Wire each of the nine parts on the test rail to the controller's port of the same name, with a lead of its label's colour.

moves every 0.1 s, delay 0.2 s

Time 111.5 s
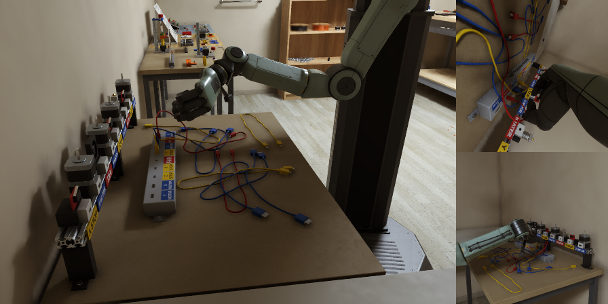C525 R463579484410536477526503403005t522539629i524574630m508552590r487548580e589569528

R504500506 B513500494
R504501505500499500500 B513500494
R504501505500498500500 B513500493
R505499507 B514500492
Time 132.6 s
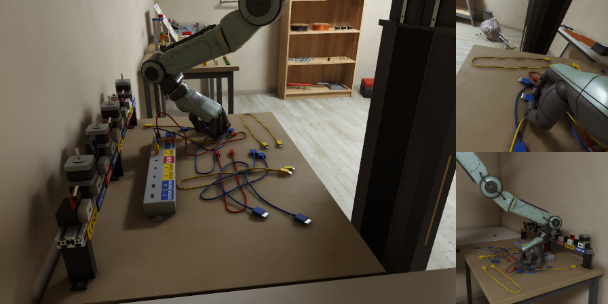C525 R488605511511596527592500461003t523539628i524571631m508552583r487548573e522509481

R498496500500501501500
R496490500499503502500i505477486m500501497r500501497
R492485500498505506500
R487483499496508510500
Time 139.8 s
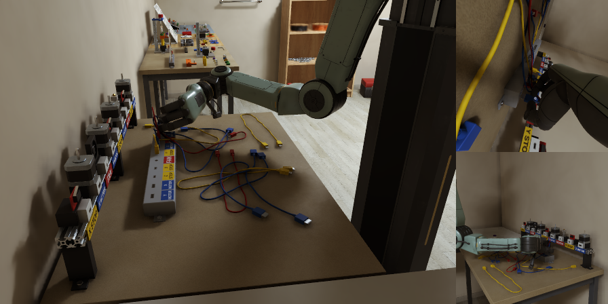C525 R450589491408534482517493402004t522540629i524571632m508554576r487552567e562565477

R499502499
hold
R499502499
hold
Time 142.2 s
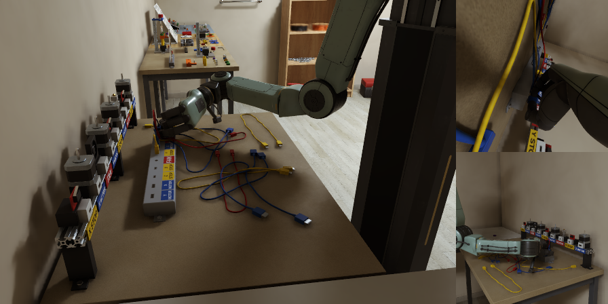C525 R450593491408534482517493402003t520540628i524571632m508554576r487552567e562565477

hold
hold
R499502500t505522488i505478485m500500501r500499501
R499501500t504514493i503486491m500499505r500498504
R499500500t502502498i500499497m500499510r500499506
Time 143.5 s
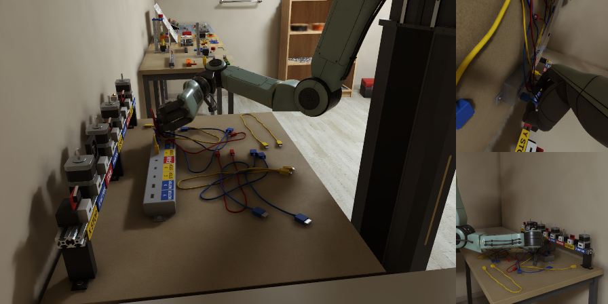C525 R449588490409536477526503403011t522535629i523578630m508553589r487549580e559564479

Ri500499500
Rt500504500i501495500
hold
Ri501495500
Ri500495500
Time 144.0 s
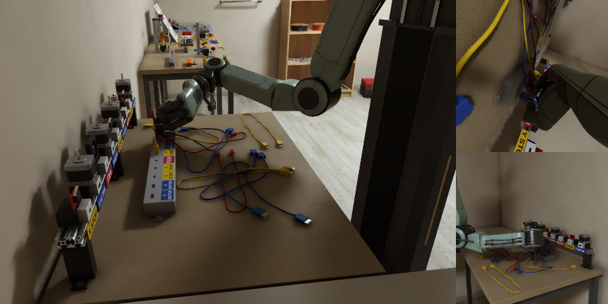C525 R449588490410536477526504403006t523538629i524575630m508552590r487548580e559564479

Rt500501500i500495500
Rt499502500i500495500
Rt500504500i501495500
Rt500504500i501495500
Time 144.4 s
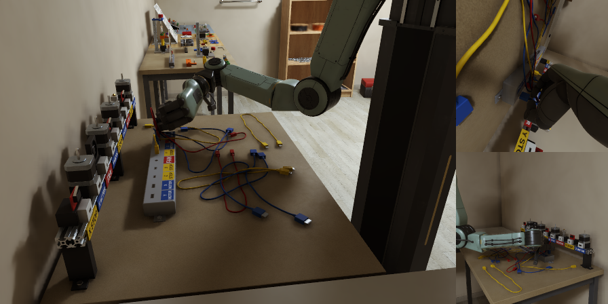C525 R449588490410536477526504403001t523541629i524569630m508552590r487548580e559564479

Rt500504500i501495500
Rt500504500i501495499
R501502500t500500499i501495499
R501504500t500504498i500495498m500500499
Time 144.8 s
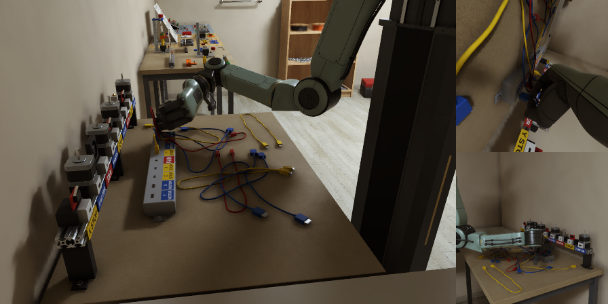C525 R450588490410536477526504403000t522544629i525564631m508552590r487548580e559564479

R501506500i500495497m500500498r500500498
R500507501t501506498m500500497r500500497
R500508501t501506497i501495497m500500497
R500510500i501494496r500500498
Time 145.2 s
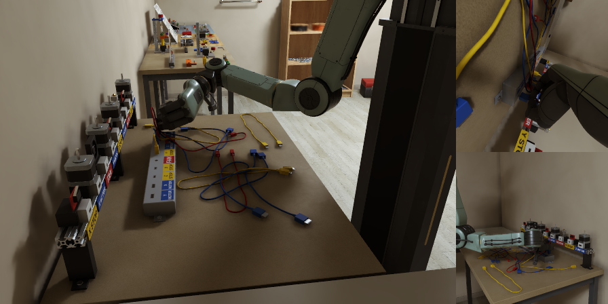C525 R450588490409536477526504403000t522545629i525563631m508553588r487549579e559564479

R500511500t501506497i501493496m500500498
R500511500t501507497r500501498
R501510501i502492496
R501512500t502508496i502491495m500500499
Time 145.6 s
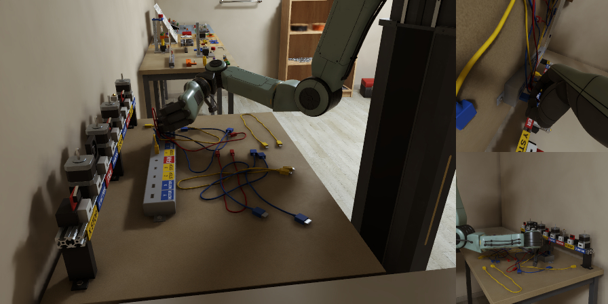C525 R450589490409535477526504403000t522546628i525564631m508553585r487549576e559564479

hold
Rt502509495i502490494m500500499
Ri502489494m500500499r500500499
Rt502510495
R501511500m500500499
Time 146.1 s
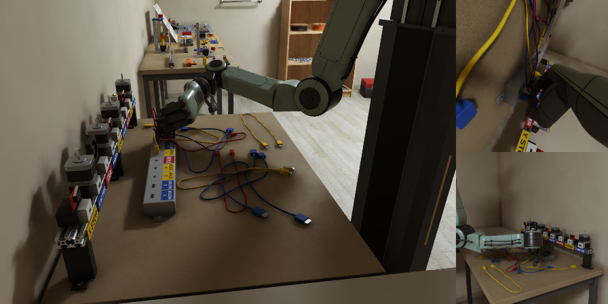C525 R450589490409535477526504403000t522546629i526564631m508553584r487550574e559564479

R500506500t501505496i501494495m500500501r500500501
R500501500t500496499i499505498m500500504r500499504
R500499500t500490500i498512499m500500503r500499505
R501498500t500489501i498514500m500500503r500499504
R503496500t500493501m500500503
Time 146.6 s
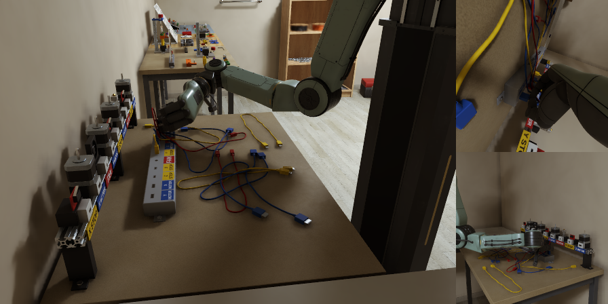C525 R450589490410537477526503403000t522544627i525566629m508553586r487549577e559564479

R505495501i499503501
R510493502
R515490504i500499500
R519485505
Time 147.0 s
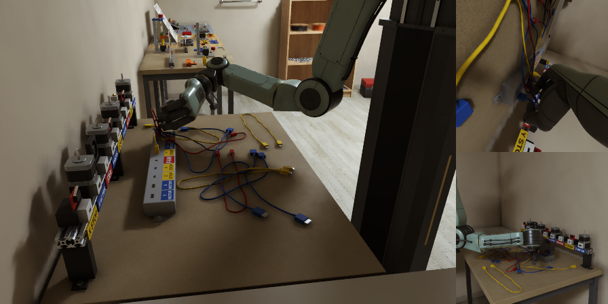C525 R452587491410536477526504403011t522535629i523578631m508553589r487548579e560565479

R521481505
R516485504
R508491502
R503496501
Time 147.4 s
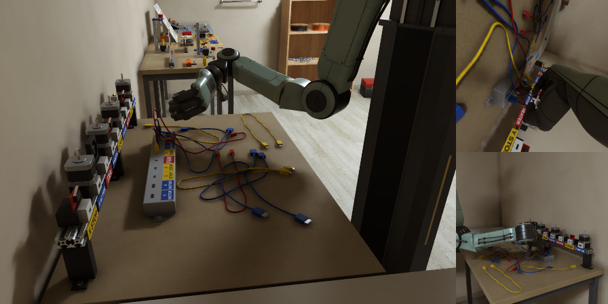C525 R460580493410536478526504403011t522535629i523577630m508553589r487548579e564565477

R501498500
R501499500
hold
hold
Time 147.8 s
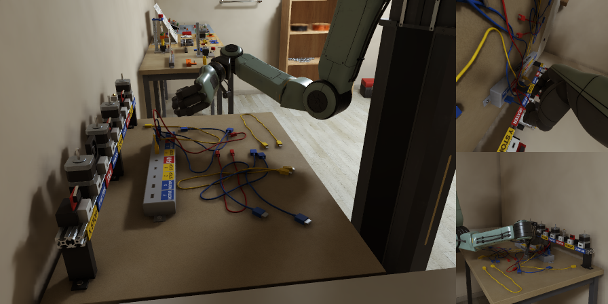C525 R462578493410536477526504403011t522535629i523577630m508553589r487548579e565566477

hold
R499500501499501496500
R499498503497502492500t501504499i501496499m500500499r500500499
R499496506496504488500t500501500i500499500m499500500r500500501
R499496509495505483500t500503499i500498499r500501500
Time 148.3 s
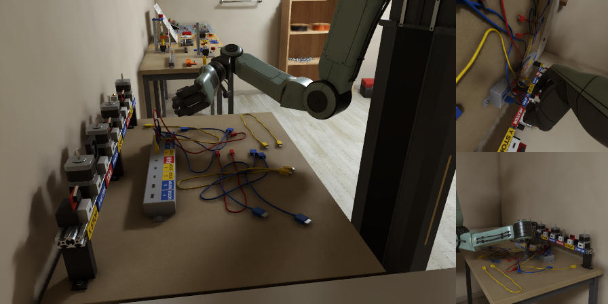C525 R462578493410538478525502403011t522535629i523577630m508553589r487548579e565566477

R499496511494507478500t501507498i501494498m500500497r500501497
R499495512494510474500t500499500i500500501m500500501r499500500
R499495512494511473500t500498501r500499501
R499495512495512473500m500500502
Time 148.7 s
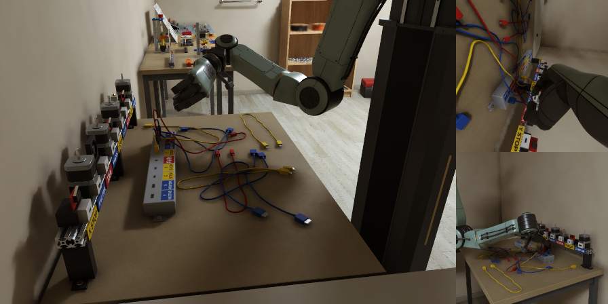C525 R462577497421558481516490402004t523540628i524574629m507552588r487549579e560564482

R498496513495514474500
R497497513495516475500t500499500
R497498512495518477500
R496499511495520479500
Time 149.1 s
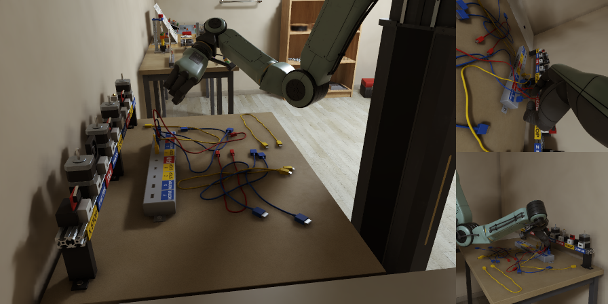C525 R462577503447584488491480402007t522538628i524575631m508552590r487548580e552561488

R495500510494522482500
R494501510494525486500
R494504509494527489500
R494505508493528492500
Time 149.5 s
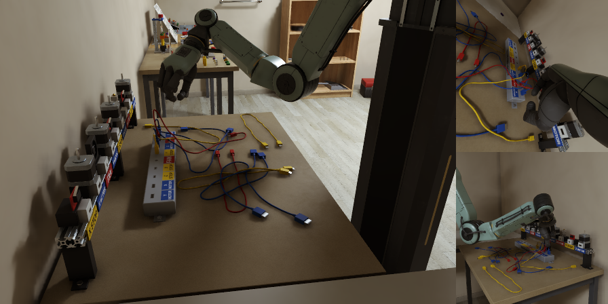C525 R461577508474596491456481412008t522537628i524575631m508552590r487548580e546558491

R493505508493528494500
R493505508494529496500
R494506508495529497500
R494506507495529497500
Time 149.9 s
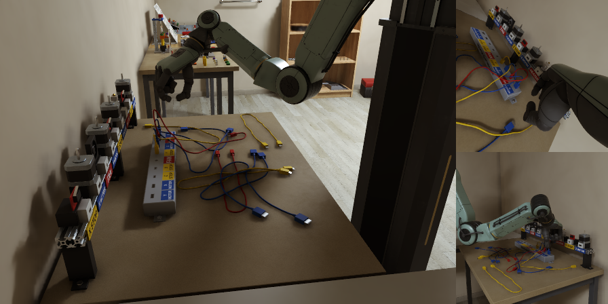C525 R459579512485598489422482440008t522537628i524575631m508552590r487548580e549559489

R494506507495529497500
R494507507495529497500
R494507508495530498500
R495508507496530498500
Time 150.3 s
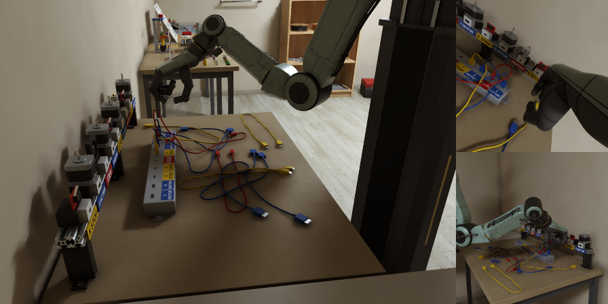C525 R456581516486598487403484482008t522537628i524575631m508552590r487548580e555562483

R495507507497529498500
R494508506496529498500
R493509506496530498500
R493510506496530498500
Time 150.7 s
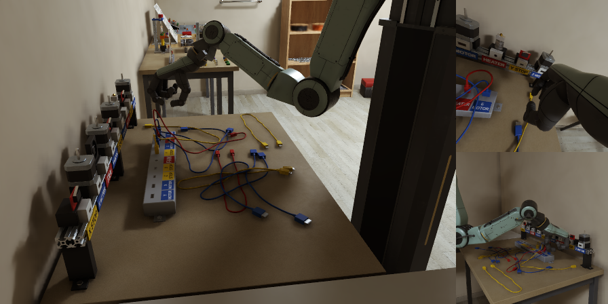C525 R453585519484598486405488527008t522537628i524575631m508552590r487548580e558564478

R492511506496529499500
R492512506496529500500
R492513506496530501500
R492514506496529502500
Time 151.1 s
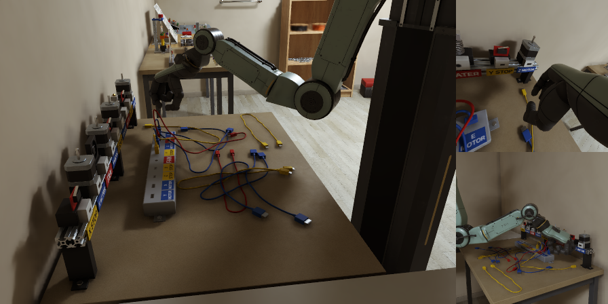C525 R450589522481597487426495567008t522537628i524575631m508552590r487548580e558565475

R493515505496528503500
R494514505497525504500
R496510505498520504500
R497507504499516503500
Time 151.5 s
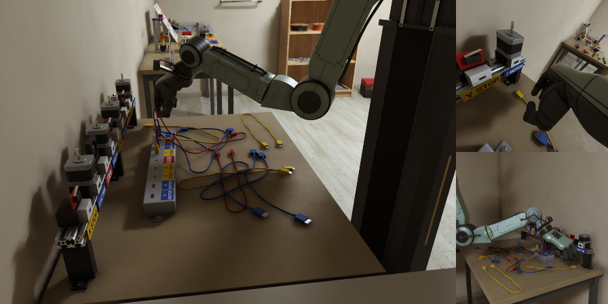C525 R446595525473596490462499593008t522537628i524575631m508552590r487548580e554564473

R498505502499510502500
hold
R500501500500501500500
R500500500500501500500
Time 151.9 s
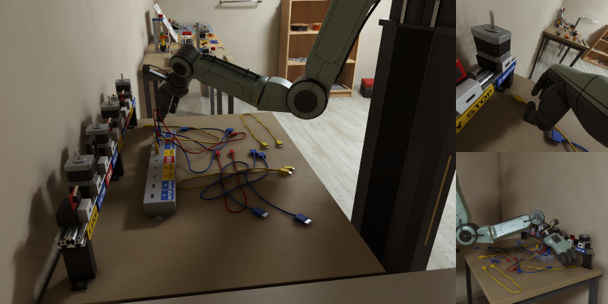C525 R444598527466594495486500599008t522537628i524575631m508552590r487548580e552563473

hold
hold
hold
R495502499500503500500
R490505498500506500500
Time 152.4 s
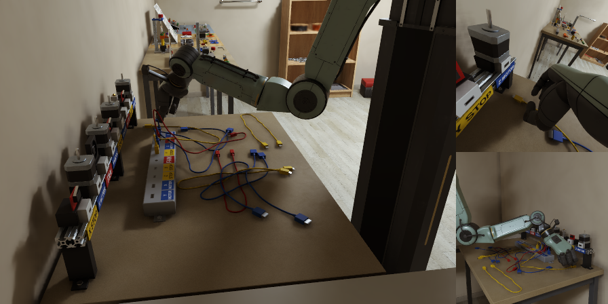C525 R444599527466594496487500599008t522537628i524575631m508552590r487548580e552563473

R487505498500507500500
R488506499500507500500
R491509499500505500500
R495512499t500501501i500498500
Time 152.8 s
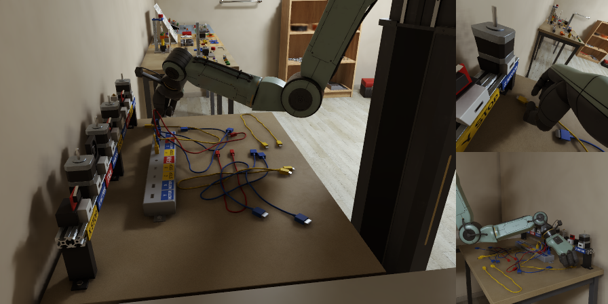C525 R441600527466594498495500600008t522537628i524575631m508552590r487548580e547562473

R497509500t500505500i501495500
R499505500i501495500
R501502500i501495500
R501501500t500499500i500495500
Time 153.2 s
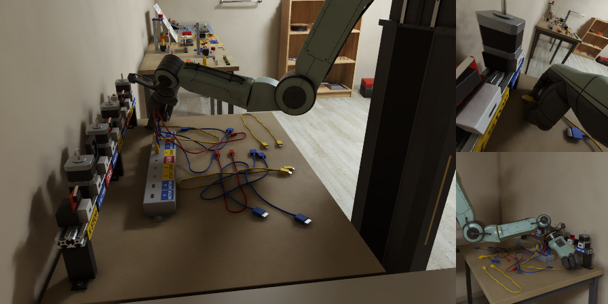C525 R438605526466594499499500600005t522539629i524573631m508552590r487548580e544561473

Rt501505497i501493496m500500498r500501499
Rt502514492i503486491m500500496r500500497
Rt503521488i504481487r500500496
Rm500500496
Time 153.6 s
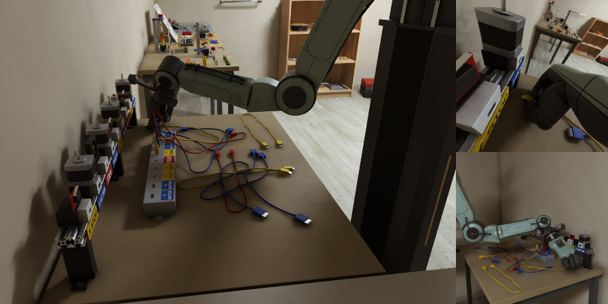C525 R438605526466594499499500600001t523540628i525568631m508552589r487548579e544561473

R500500500t503522489i502479487m500500496r500500497
Rm500500496r500500497
Rm500500496r500500497
Ri505479486m500500496r500501497
